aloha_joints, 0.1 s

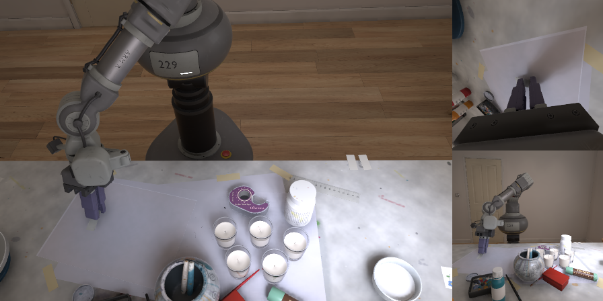R joints -24 74 -53 90 -88 -40 34, 643 -111 22, 37 -9 -93, -90 22 -38, 13. Torso joints 98. Camera 993 216 637, -64 -6 -77, -4 100 -5
[-0.415, 1.290, -0.922, 1.566, -1.529, -0.691, 0.596, 0.14, 0.098]

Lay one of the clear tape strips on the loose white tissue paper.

[-0.417, 1.288, -0.921, 1.571, -1.526, -0.689, 0.592, 0.14, 0.098]
